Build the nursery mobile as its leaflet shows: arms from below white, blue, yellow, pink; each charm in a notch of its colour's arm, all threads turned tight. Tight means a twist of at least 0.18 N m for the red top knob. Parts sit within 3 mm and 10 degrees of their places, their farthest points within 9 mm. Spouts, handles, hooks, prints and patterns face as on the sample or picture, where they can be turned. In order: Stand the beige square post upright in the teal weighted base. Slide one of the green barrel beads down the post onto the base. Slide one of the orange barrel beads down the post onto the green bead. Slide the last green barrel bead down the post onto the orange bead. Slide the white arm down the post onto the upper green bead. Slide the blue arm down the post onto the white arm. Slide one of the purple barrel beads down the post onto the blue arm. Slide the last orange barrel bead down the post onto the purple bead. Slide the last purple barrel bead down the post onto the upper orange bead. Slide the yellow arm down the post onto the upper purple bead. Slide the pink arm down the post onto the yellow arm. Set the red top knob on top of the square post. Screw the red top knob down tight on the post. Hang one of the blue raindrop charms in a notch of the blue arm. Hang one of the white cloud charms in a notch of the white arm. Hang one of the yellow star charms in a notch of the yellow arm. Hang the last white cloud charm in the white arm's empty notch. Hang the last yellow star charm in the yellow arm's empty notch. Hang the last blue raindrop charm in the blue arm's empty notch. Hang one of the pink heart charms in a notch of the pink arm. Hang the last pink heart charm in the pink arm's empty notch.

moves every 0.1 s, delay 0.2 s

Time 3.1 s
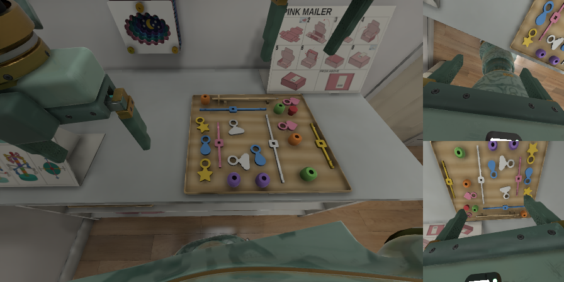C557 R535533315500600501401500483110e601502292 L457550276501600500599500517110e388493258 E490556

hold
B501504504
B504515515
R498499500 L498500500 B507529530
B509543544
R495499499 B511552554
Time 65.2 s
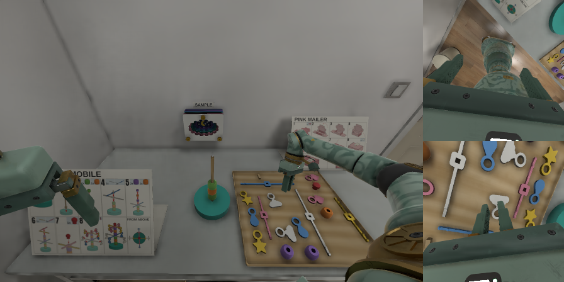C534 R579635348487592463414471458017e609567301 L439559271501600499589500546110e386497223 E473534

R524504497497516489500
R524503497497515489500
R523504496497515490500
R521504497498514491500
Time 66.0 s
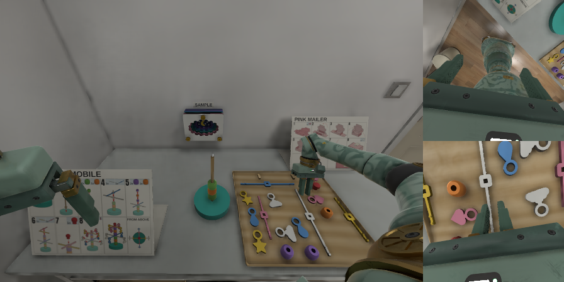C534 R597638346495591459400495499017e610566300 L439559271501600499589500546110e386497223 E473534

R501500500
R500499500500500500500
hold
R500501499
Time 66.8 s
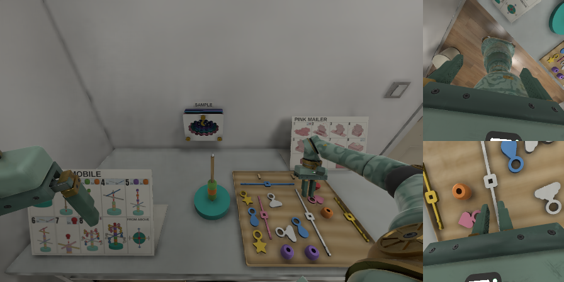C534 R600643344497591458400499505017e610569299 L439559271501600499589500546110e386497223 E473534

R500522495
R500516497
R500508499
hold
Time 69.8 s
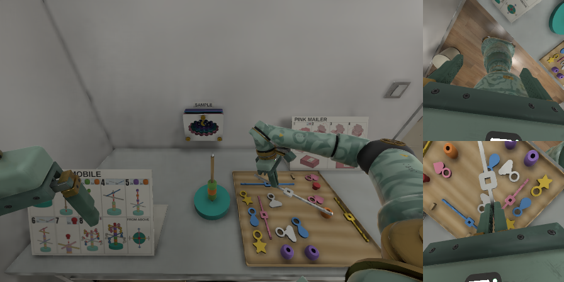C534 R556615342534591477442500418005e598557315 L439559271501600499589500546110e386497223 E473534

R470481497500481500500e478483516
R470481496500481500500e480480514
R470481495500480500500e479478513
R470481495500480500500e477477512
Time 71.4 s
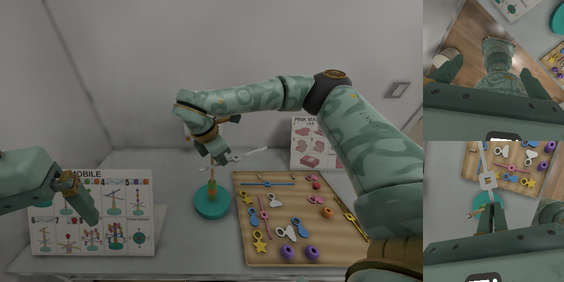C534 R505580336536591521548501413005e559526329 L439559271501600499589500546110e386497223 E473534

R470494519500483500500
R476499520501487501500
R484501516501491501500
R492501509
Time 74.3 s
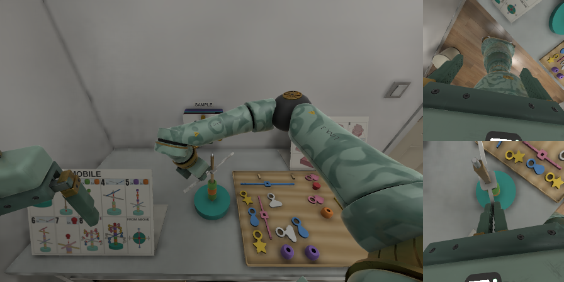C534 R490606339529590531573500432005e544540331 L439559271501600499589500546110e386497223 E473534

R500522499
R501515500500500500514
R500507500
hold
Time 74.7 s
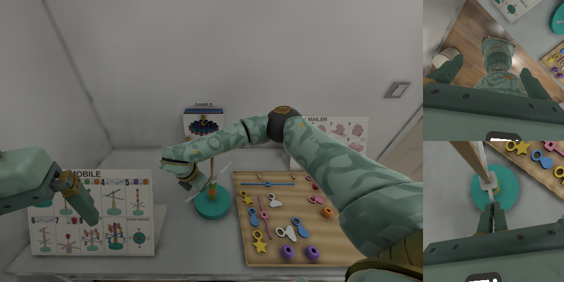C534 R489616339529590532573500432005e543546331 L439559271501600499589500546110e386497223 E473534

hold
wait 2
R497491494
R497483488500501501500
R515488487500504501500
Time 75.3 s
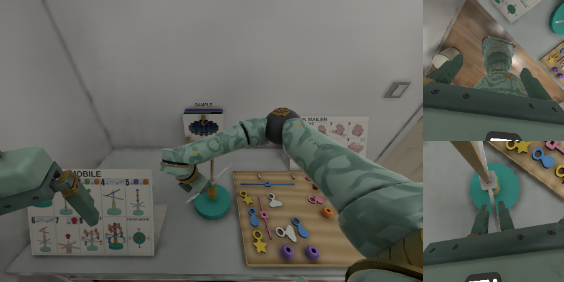C534 R489617339529590531573500432019e543547331 L439559271501600499589500546110e386497223 E473534

R538499488500508501500
R552507491499510502500
R556510494499511502497
R555512500499512502500
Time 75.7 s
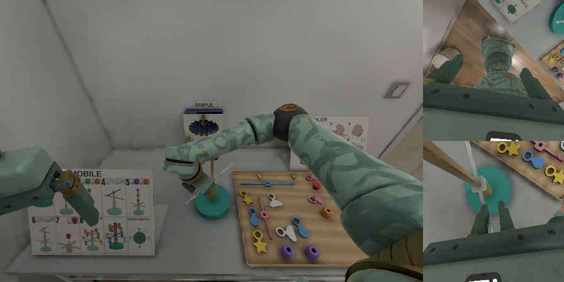C534 R496613335529591530569502428019e549545331 L439559271501600500589499546110e387497223 E473534

R552515508498514502500
R547518519498516503500
R542519529498517503500
R537520536499518503500
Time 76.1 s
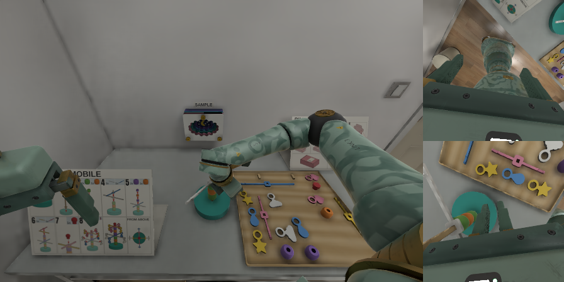C534 R521620336530593522553502415016e577550327 L439559271501600500589499546110e386497223 E473534

R533520540499519504500
R529520543499519504500
R526520544499518504500
R521519543499517503500
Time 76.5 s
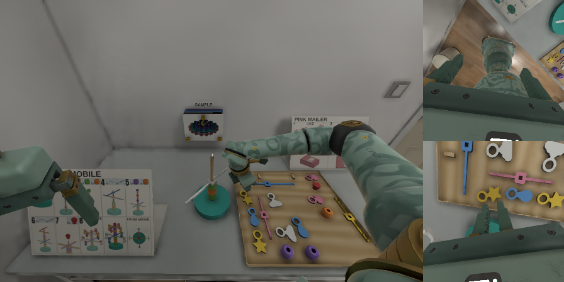C534 R535627349530595512531502405016e585553323 L439559271501600500589500546110e386497223 E473534

R518516539499515503500
R512512531500512503500
R508508522500508502500
R503504511501504501500
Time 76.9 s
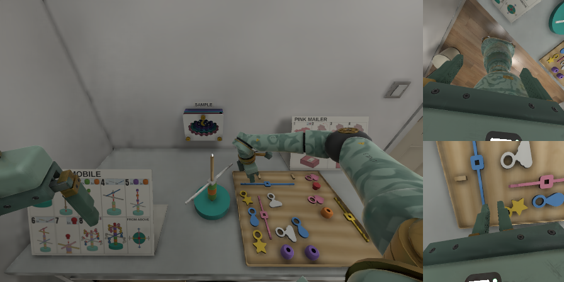C534 R546636369527596501504500400016e583559323 L439559271501600500589500546110e386497223 E473534

hold
hold
R499499500500500500500
hold
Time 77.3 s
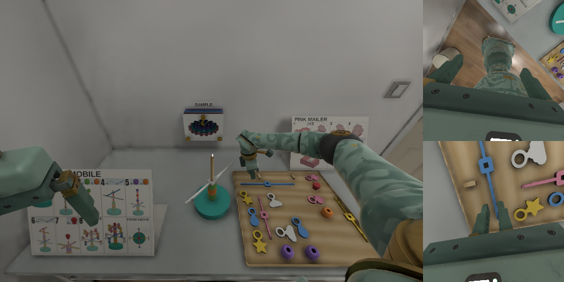C534 R547638373525597500498501400016e581559324 L439559271501600499589500546110e386497223 E473534

hold
hold
hold
R502510500
R503521500
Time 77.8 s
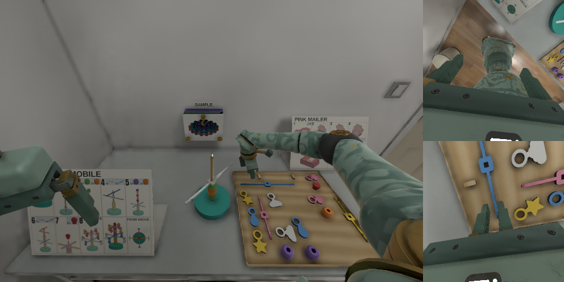C534 R547638373525597500498501400016e581560324 L439559271501600499589500546110e386497223 E473534

R504528500
R504527500
R503522499
R502516499
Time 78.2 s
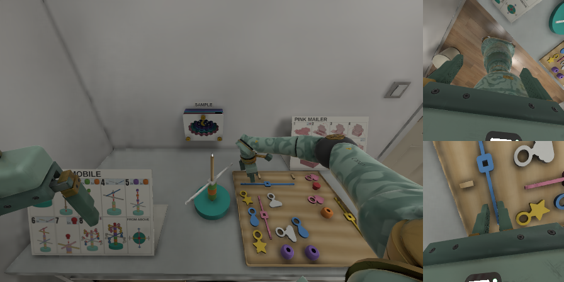C534 R548645373525597500498500400016e579563324 L439559271501600499589500546110e386497223 E473534

R501508500
hold
hold
R500500499500500500483
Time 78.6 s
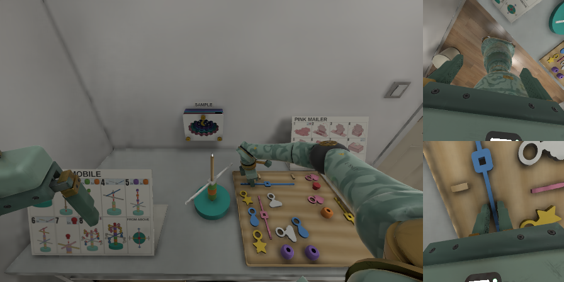C534 R549653373525597500498500400016e577567323 L439559271501600499589500546110e386497223 E473534

hold
hold
hold
hold
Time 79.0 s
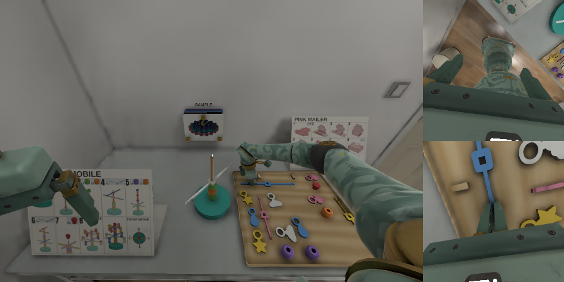C534 R549653373525597500498501400006e577567323 L439559271501600499589500546110e386497223 E473534

hold
R500490499
R500478499
R500465500500502500500
R499458499500504500500
R496452498500507500500
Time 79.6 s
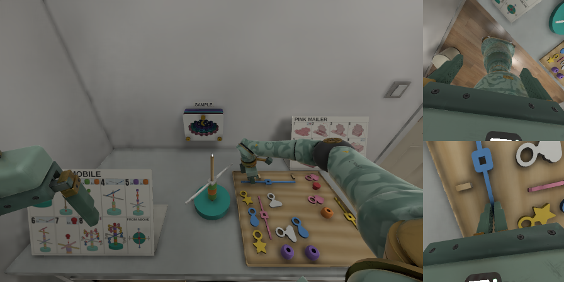C534 R549644373525597500497501400006e580563323 L439559271501600499589500546110e386497223 E473534

R492450498500509500500
R488450497499510500500
R484451496499510500500
R479452496499510500500
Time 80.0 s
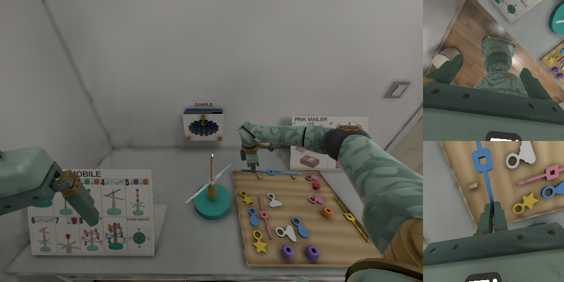C534 R546626372525597498487501401006e583556324 L439559271501600499589500546110e386497223 E473534

R474455495499511500500
R467461494500513499500
R462466493500514499500
R458470493500514500500
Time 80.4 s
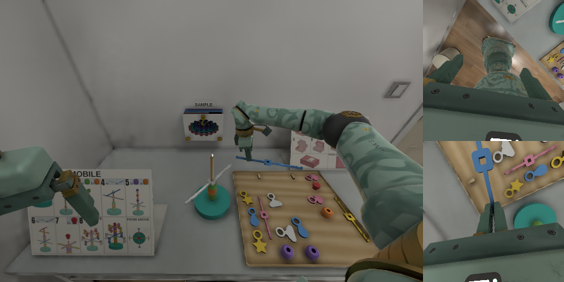C534 R537607370524597493472500404006e580547326 L439559271501600499589500546110e386497223 E473534

R457471493500514500500
R456472492500513500500
R456472492500512501500
R456473492500512501500
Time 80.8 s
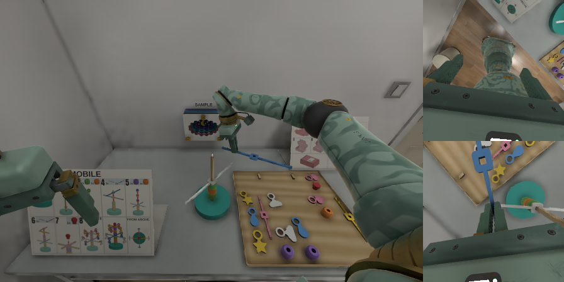C534 R517593367522597488451500413006e563540330 L439559271501600499589500546110e386497223 E473534

R457474492500511500500
R460476493500510500500
R464479494500509500500
R473484495500507500500
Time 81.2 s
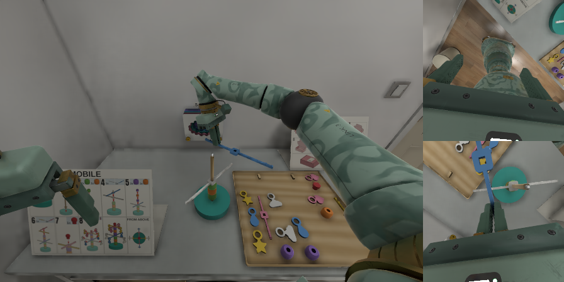C534 R499582364520597484437500422006e547535330 L439559271501600499589500546110e387497223 E473534

R482489496500504500500
R491494498
hold
hold
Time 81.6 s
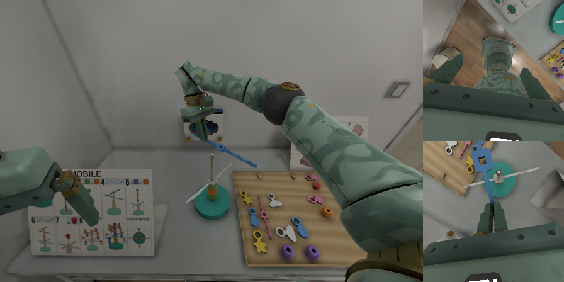C534 R490577362518597482432500427006e539532329 L439559271501600499589500546110e387497223 E473534

hold
hold
R492501498
R484502497
R484505497
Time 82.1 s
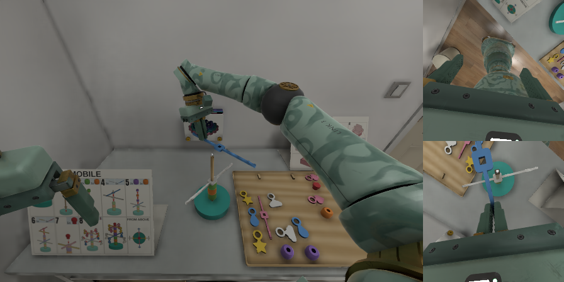C534 R489577362518597482432499427006e537532329 L439559271501600499589500546110e386497223 E473534

R489508498
R495510499
R499510499
R501510499
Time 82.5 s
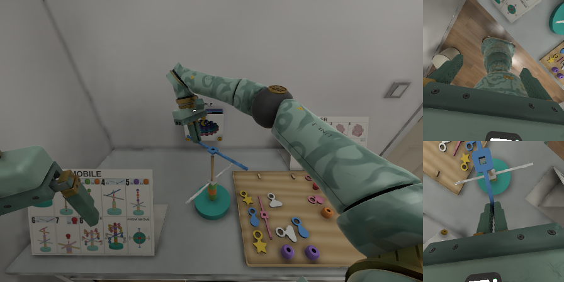C534 R484580361518597482432500427006e532534328 L439559271501600499589500546110e387497223 E473534

R500509500
R500509500
R500508499
R501505499
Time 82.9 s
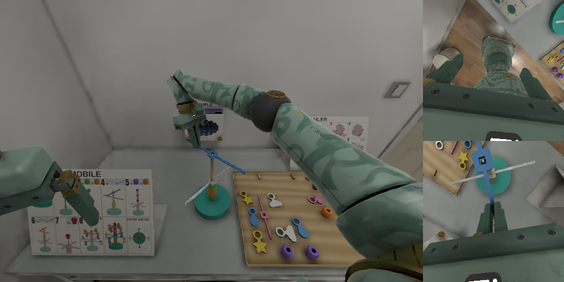C534 R484584361518597482432500427006e533536328 L439559271501600499589500546110e386497223 E473534

hold
hold
hold
R500509500
R500519499
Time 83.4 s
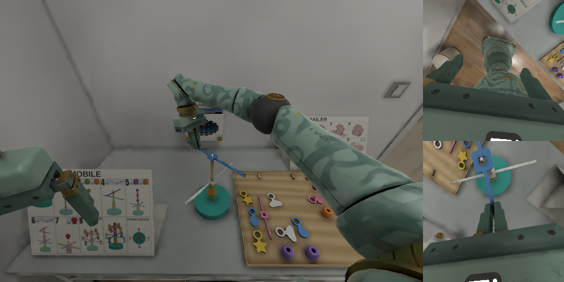C534 R484586361518597482432500427006e533538329 L439559271501600499589500546110e386497223 E473534

R500528499
R500534500
R500539499
R500540499
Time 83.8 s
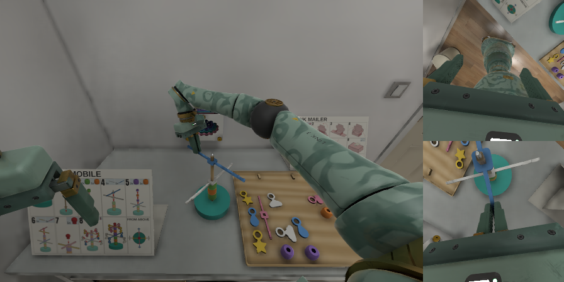C534 R484595361518597482432500427006e533545329 L439559271501600499589500546110e386497223 E473534

R500535500
R500528500
R500520499
R500513499501500500514
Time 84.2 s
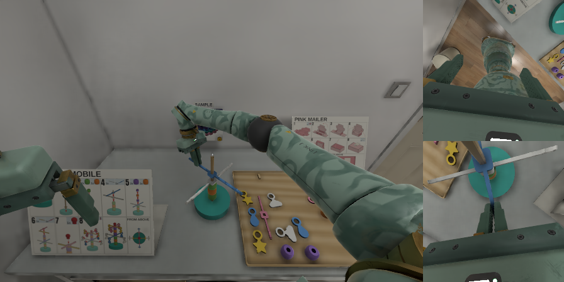C534 R483609361518597482432499427006e533552329 L439559271501600499589500546110e386497223 E473534

R501507500
hold
hold
hold
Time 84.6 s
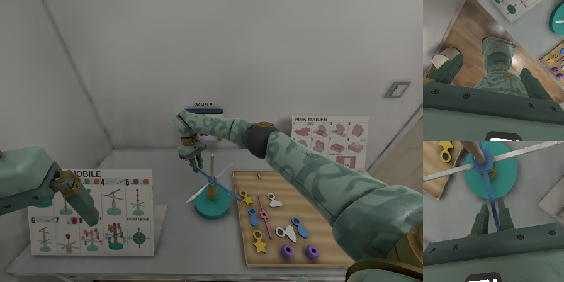C534 R484616361518597483432500427020e532556328 L439559271501600499589500546110e386497223 E473534

hold
R495490504
R494482508499500501500
R509479505498497503500
R530481499497493505500
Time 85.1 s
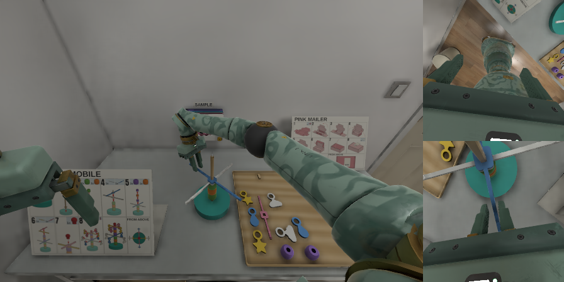C534 R482612363518597482432499427020e529553328 L439559271501600499589500546110e386497223 E473534

R545483494497491507500
R550486490497491508527
R551488488496491508500
R550491487496490509500
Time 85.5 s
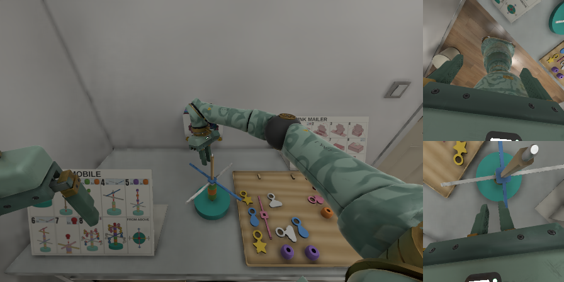C534 R498605361511598481441491420028e552551331 L439559271501600499589500546110e386497223 E473534

R545501484496489511500
R539512480496488513500
R533519477496488513500
R528522475497488514500
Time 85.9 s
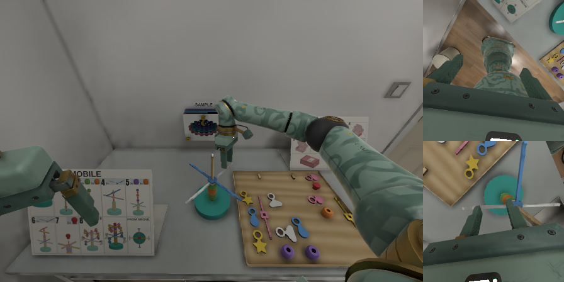C534 R516606355499597477457479412047e577553326 L439559271501600499589500546110e386497223 E473534

R525523474498489515500
R524522474498489515500
R523520474499490516500
R521518473500491516500
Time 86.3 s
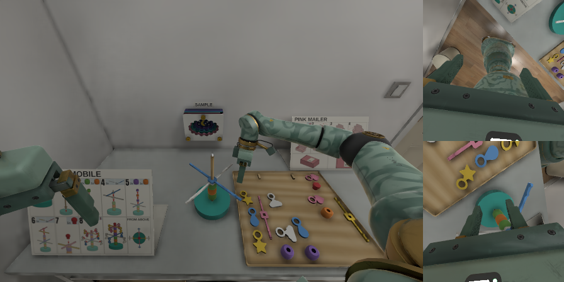C534 R526614346485595473475470408047e592557319 L439559271501600499589500546110e386497223 E473534

R522516472502492516500
R523515471503492517500
R524513470504492517500
R526512469505493517500
